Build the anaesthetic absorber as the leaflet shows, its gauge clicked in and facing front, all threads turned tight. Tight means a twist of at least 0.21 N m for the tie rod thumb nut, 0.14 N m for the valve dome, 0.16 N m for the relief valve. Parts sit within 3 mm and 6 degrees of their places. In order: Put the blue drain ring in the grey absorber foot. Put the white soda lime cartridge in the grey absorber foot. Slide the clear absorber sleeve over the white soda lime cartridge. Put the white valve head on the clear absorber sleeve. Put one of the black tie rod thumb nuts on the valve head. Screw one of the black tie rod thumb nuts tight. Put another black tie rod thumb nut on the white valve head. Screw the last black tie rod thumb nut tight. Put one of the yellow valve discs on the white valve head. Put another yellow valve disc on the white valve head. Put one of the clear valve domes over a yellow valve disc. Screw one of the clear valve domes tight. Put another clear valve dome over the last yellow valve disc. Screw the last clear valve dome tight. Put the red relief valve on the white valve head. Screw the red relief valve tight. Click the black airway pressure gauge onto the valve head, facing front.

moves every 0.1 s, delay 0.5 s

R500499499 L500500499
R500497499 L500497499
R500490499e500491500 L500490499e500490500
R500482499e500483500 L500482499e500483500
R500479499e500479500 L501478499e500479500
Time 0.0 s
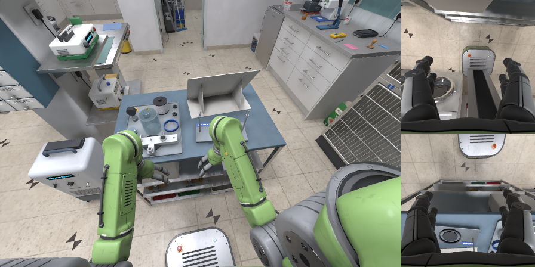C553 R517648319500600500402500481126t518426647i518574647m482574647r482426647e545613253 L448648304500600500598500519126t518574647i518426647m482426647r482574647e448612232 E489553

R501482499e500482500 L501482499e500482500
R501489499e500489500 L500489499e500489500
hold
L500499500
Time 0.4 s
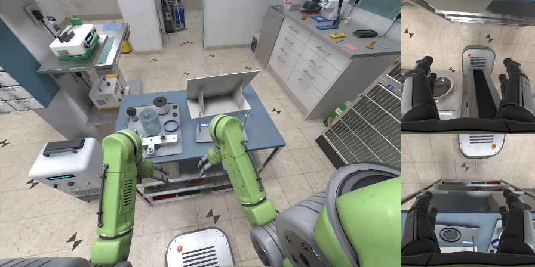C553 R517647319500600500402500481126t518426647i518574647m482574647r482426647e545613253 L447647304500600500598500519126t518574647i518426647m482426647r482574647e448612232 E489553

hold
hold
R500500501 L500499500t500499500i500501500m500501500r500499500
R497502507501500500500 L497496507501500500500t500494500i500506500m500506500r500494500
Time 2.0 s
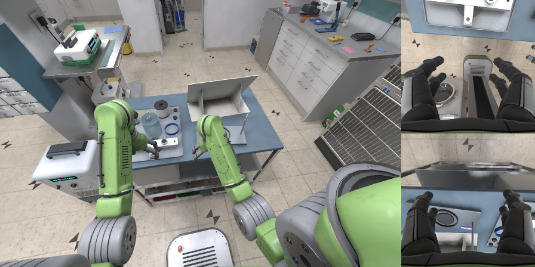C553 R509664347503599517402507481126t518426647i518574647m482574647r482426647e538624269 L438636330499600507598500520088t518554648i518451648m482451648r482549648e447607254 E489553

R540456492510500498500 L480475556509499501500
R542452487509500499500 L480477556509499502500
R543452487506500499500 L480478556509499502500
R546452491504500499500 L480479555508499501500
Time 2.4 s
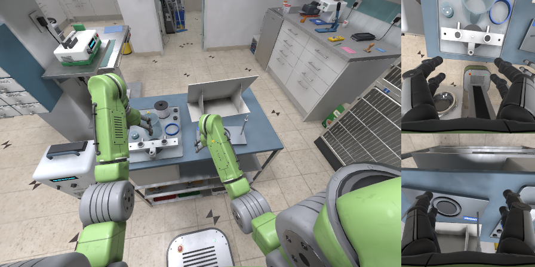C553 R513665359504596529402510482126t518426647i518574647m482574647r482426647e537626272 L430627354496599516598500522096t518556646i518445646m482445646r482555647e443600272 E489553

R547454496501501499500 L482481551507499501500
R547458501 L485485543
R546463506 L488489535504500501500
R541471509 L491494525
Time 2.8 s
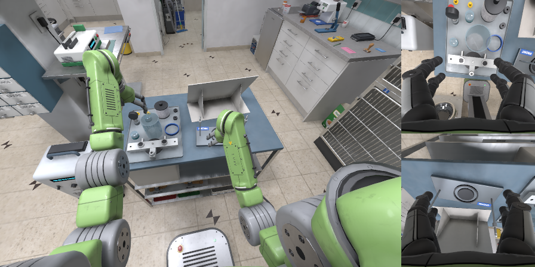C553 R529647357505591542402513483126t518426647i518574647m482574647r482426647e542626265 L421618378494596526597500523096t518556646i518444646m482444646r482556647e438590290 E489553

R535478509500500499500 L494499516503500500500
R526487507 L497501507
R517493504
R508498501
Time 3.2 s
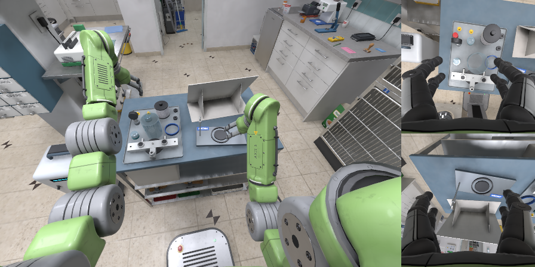C553 R549629356506590543402514484126t518426647i518574647m482574647r482426647e545619265 L414611398493595531597499524096t518556646i518444646m482444646r482556647e433577305 E489553

hold
R500499499
R500499499
hold
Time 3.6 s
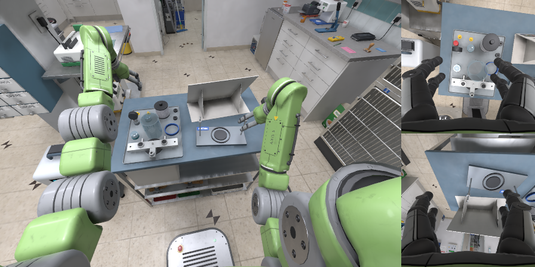C553 R562621360506590543402515484126t518426647i518574647m482574647r482426647e548613272 L411610404493594534597499524096t518556646i518444646m482444646r482556647e431571310 E489553

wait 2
R500499498 L501498497
hold
R500499498 L500499497
hold
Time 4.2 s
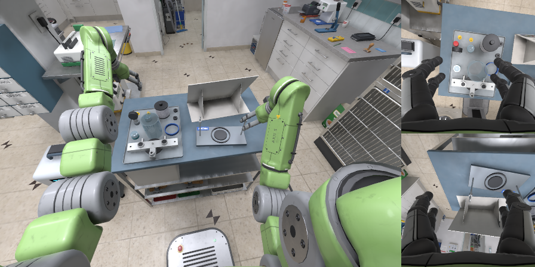C553 R563621360507590543402515484126t518426647i518574647m482574647r482426647e549612273 L411610404493594534597499524096t518556646i518444646m482444646r482556647e432571310 E489553

hold
B501501497
B504505488
B509510474
B515515460
B520519448
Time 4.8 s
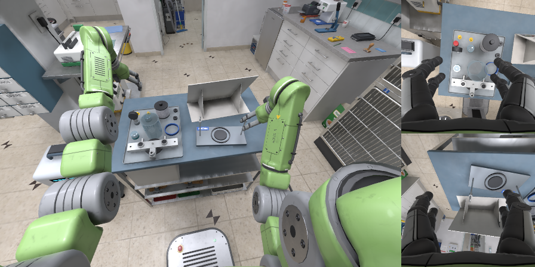C553 R563621360507590543402515484126t518426647i518574647m482574647r482426647e549612273 L411610404493594534597499524096t518556646i518444646m482444646r482556647e432572309 E489553

B524522438
B526525430
B528527425
L501498498 B529528423
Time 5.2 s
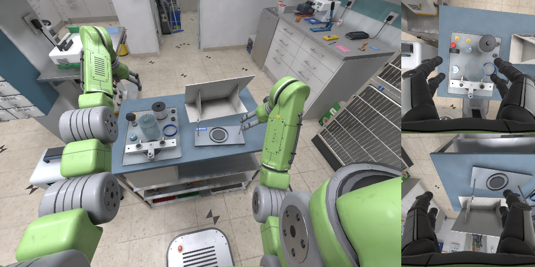C553 R563621360507590543402515484126t518426647i518574647m482574647r482426647e548612274 L411609404493594534597499524096t518556646i518444646m482444646r482556647e431572310 E489553

B529527422
B528526425
B526525430
B523522439
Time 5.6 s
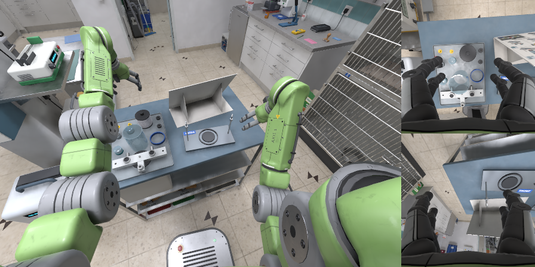C553 R563621360507590543402515484126t518426647i518574647m482574647r482426647e549612273 L411610404493594534597499524096t518556646i518444646m482444646r482556647e432572310 E489553

B519518449
B515514460
B510510473
B504505487
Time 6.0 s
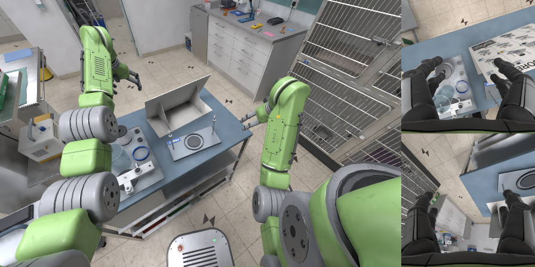C553 R563621360507590543402515484126t518426647i518574647m482574647r482426647e549612273 L412610404493594534597499524096t518556646i518444646m482444646r482556647e432572310 E489553

hold
hold
hold
hold
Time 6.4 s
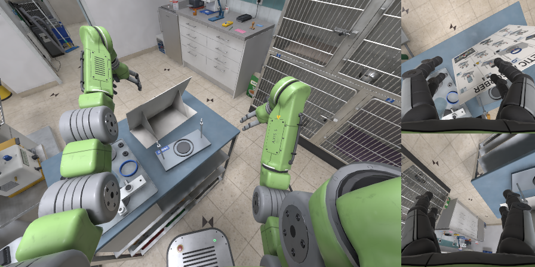C553 R563621360507590543402515484126t518426647i518574647m482574647r482426647e550612272 L412610404493594534597499524096t518556646i518444646m482444646r482556647e432572309 E489553

hold
hold
hold
hold
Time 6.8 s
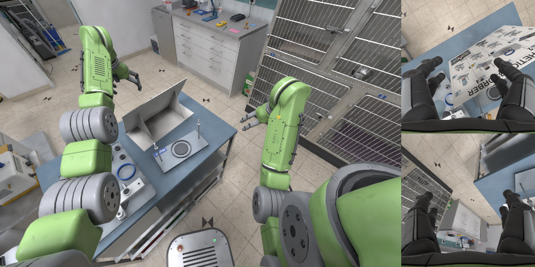C553 R563621360507590543402515484126t518426647i518574647m482574647r482426647e549612273 L411610404493594534597499524096t518556646i518444646m482444646r482556647e432572309 E489553

hold
E505501
E527504
E559508
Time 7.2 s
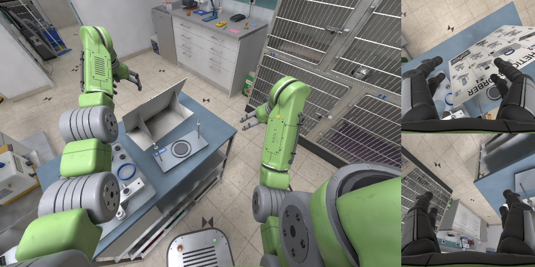C553 R563621360507590543402515484126t518426647i518574647m482574647r482426647e549612273 L411610404493594534597499524096t518556646i518444646m482444646r482556647e432572309 E489553

E591512
E609514
E608514
E587512
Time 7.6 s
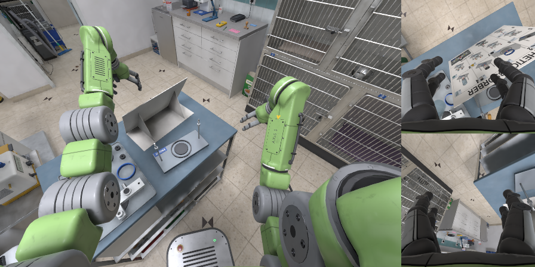C553 R564621360507590543402515484126t518426647i518574647m482574647r482426647e549612273 L412610404493594534597499523096t518556646i518444646m482444646r482556647e432572310 E489553

E554507
hold
hold
hold
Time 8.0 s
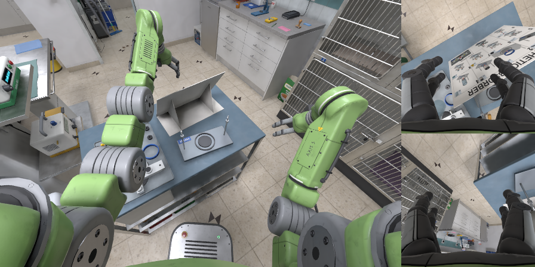C555 R599620335520590539402515515126t518426647i518574647m482574647r482426647e559612256 L468609423504594535600499493096t518556646i518444646m482444646r482556647e459571327 E507555

hold
hold
hold
L498487498498493498500
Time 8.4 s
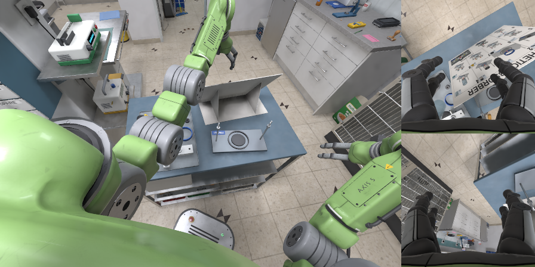C557 R625619302530590531411515543126t518426647i518574647m482574647r482426647e564611238 L526608425514594532593499464096t518556646i518444646m482444646r482556647e489570335 E524557

L497475496497484495500
L493465492495475492500
L489465486494469491500
L482472480493465490500
L477486474492463490500
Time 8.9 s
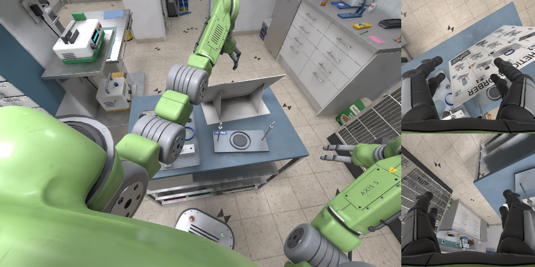C557 R626619300531590531411515544126t518426647i518574647m482574647r482426647e564611238 L528608424514594532593498464096t518556646i518444646m482444646r482556647e490570335 E524557

L474499472491460490500
L474508472491458489500
L476514474492458490500
L477517476492458491500
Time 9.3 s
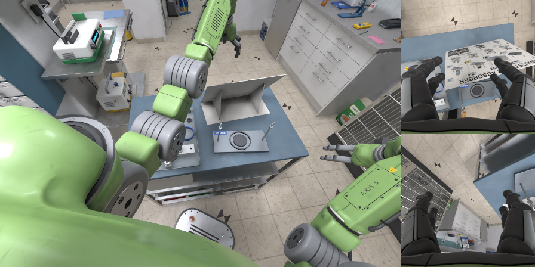C557 R626620300531590531411515544126t518426647i518574647m482574647r482426647e564611237 L525594421513594530599486502096t518556646i518444646m482444646r482556647e489564335 E524557

L480518478491458491500e490519489
L481518479491457491500e489513486
L481519479492457492500
L481520479492457492500
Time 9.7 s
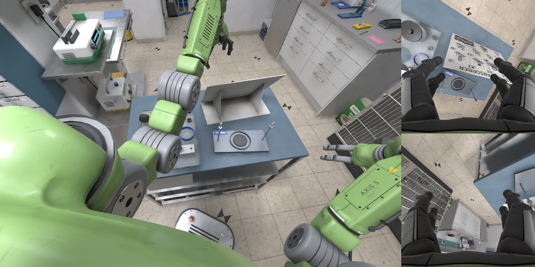C557 R626619300531590531411515544126t518426647i518574647m482574647r482426647e564611238 L515595410512596527578474558096t518556646i518444646m482444646r482556647e484571331 E524557

L482520481493457492500
L483520482493457493500
L484521482493457494500
L484521482493457494500
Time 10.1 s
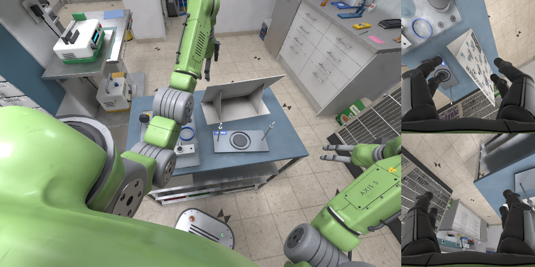C557 R626620300531590531411515544126t518426647i518574647m482574647r482426647e564611238 L506602401510597523526475593096t518556646i518444646m482444646r482556647e480581325 E524557

L485521483493457494500
L485521483493457494500
L485522484494457495500
L486523485494456496500
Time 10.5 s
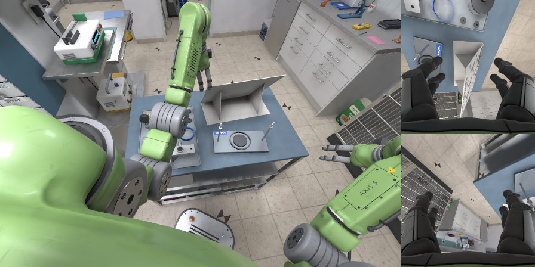C557 R626620301531590531411515544126t518426647i518574647m482574647r482426647e564611238 L499611393508598519463485592096t518556646i518444646m482444646r482556647e476590320 E524557

L486524485495456496500
L487525486495456496500
L487527486495456496500
L488527486495456497500
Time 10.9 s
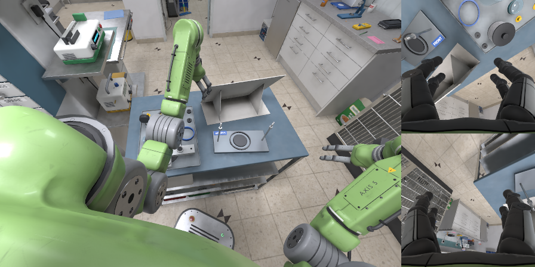C557 R626620301531590531411515544126t518426647i518574647m482574647r482426647e564611238 L493620387507599514415498553096t518556646i518444646m482444646r482556647e472596314 E524557

L488529487495457498500
L488531488496456498500
L489533488496456498500
L490535489496456499500
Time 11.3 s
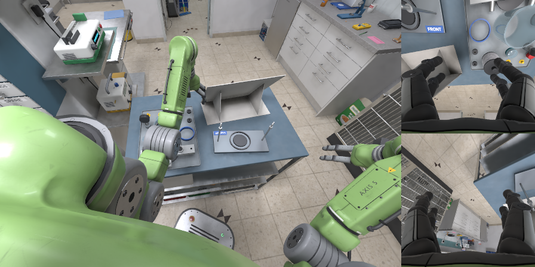C557 R626620301531590531411515544126t518426647i518574647m482574647r482426647e564611238 L487631381505599510401505491096t518556646i518444646m482444646r482556647e469603308 E524557

L491538490496456500500
L492540491497458500500
L494541493498462500500
L495538495498467500500
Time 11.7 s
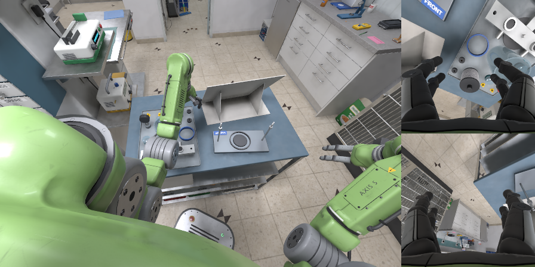C557 R626620301531590531411515544126t518426647i518574647m482574647r482426647e564611238 L483643376503600506426506433096t518556646i518444646m482444646r482556647e467612304 E524557

L497532496498476500500
L498525497499485500500
L500518497500492500500
L500512498
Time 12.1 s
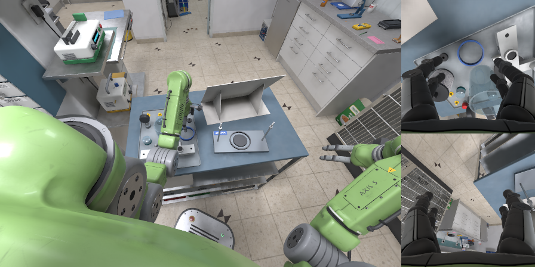C557 R626620301531590531411515544126t518426647i518574647m482574647r482426647e564611238 L479660372501600502478502402096t518556646i518444646m482444646r482556647e466625301 E524557

L500506498
L500502499500500500500
hold
hold
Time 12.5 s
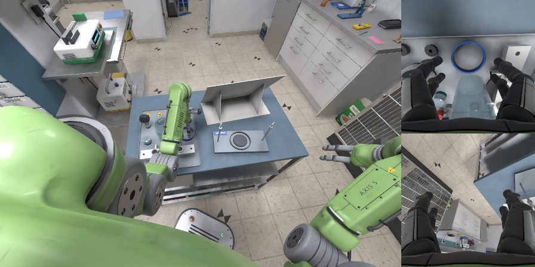C557 R626620301531590531411515544126t518426647i518574647m482574647r482426647e564611238 L478673371500600500509500400096t518556646i518444646m482444646r482556647e465633299 E524557

L499499499
hold
hold
hold
hold
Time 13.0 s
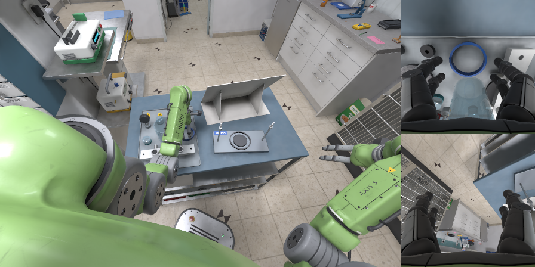C557 R626620301531590531411515544126t518426647i518574647m482574647r482426647e564611238 L478675371500600500511500401096t518556646i518444646m482444646r482556647e465635298 E524557

L500509499
L501518499
L501519499
L500516499
L499512499
L499507499
L500503499
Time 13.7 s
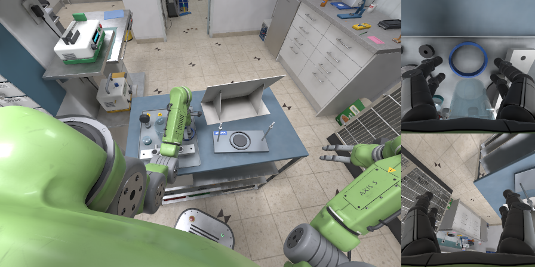C557 R626620301531590531411515544126t518426647i518574647m482574647r482426647e564611238 L478678371500600500511500401096t518556646i518444646m482444646r482556647e465635298 E524557

hold
hold
Lt500495500i500504500m500504500r500498500
Lt500490500i500509500m500509500r500492500
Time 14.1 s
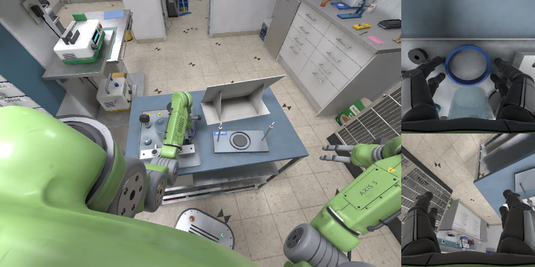C557 R626620301531590531411515544126t518426647i518574647m482574647r482426647e564611238 L478684371500600500511500401096t518556646i518444646m482444646r482556647e465636296 E524557

Lt500487500i500513500m500513500r500489500
Lt500491500i500506500m500506500r500489500
Lt500505500i500502500m500502500r500499500
Lt500500501i500510500m500510500r500493500
Lt500493500i500519499m500519499r500485499
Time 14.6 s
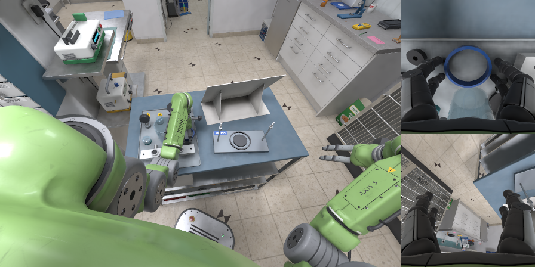C557 R626620301531590531411515544126t518426647i518574647m482574647r482426647e564611238 L479685371500600500511500401094t518555646i518445646m482445646r482555647e465637296 E524557

Lt500487499i500523498m500523498r500477498
Lt500487499r500476498
hold
Lt500488500
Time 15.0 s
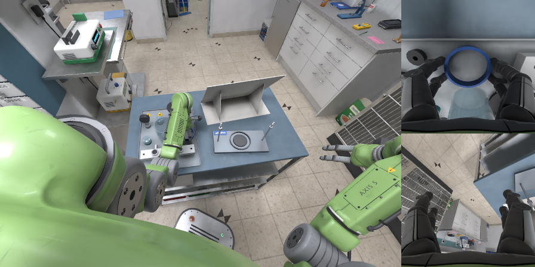C557 R626620301531590531411515544126t518426647i518574647m482574647r482426647e564611238 L479685371500600500511500401082t518548647i518450646m482451646r482549647e465637296 E524557

hold
hold
L500490499
L500479499
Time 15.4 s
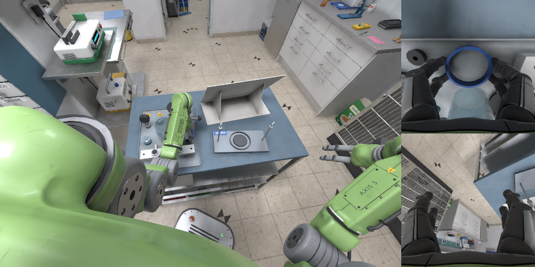C557 R626620301531590531411515544126t518426647i518574647m482574647r482426647e564611238 L479685371500600500511500401080t519549647i518454646m482454646r482549646e465637296 E524557

L501466497
L502459495500501500500
L505459494500502500500
L507463492499502500500
L508466491499502500500
L512465486500504500500
